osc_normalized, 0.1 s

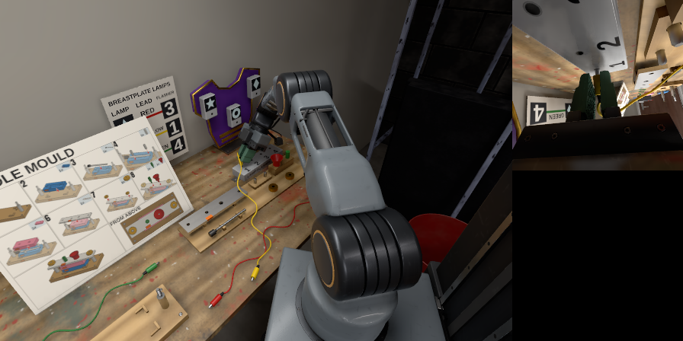R 368 -462 62, 37 44 -82, -76 65 0, 11. Base. Camera 141 257 618, 20 -75 -63, -97 -24 -2

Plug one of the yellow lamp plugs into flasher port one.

[-0.004, -0.006, -0.005, 0.000, 0.000, 0.000, 0.99, 0.000, 0.000, 0.000]
